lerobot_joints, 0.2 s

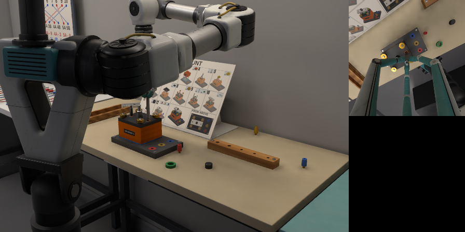R joints 104 28 -88 94 -81 98 58, 498 -24 192, -1 -3 -100, -99 -16 1, 7, tips 0 -11 199, 9 5 199, -7 4 199. Torso joints 309. Base. Camera -668 -609 532, 88 36 -31, 38 -92 -1
{"j1.pos": 104.5, "j2.pos": 27.5, "j3.pos": -88.3, "j4.pos": 94.0, "j5.pos": -80.5, "j6.pos": 97.6, "j7.pos": 57.9, "grip.pos": 4, "thumb_x.pos": 0.0, "thumb_y.pos": -10.5, "thumb_z.pos": 198.8, "index_x.pos": 9.1, "index_y.pos": 5.3, "index_z.pos": 199.1, "middle_x.pos": -6.9, "middle_y.pos": 4.0, "middle_z.pos": 199.3, "t1.pos": 309.2, "forward.pos": 0.0, "left.pos": 0.0, "turn_left.pos": 0.0}

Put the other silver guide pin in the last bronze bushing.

{"j1.pos": 103.6, "j2.pos": 27.5, "j3.pos": -88.6, "j4.pos": 93.9, "j5.pos": -81.0, "j6.pos": 97.0, "j7.pos": 57.7, "grip.pos": 0, "thumb_x.pos": 0.0, "thumb_y.pos": -0.1, "thumb_z.pos": 195.4, "index_x.pos": -6.0, "index_y.pos": -4.2, "index_z.pos": 192.2, "middle_x.pos": 8.2, "middle_y.pos": -4.6, "middle_z.pos": 192.7, "t1.pos": 309.2, "forward.pos": -0.1, "left.pos": 0.0, "turn_left.pos": 0.0}
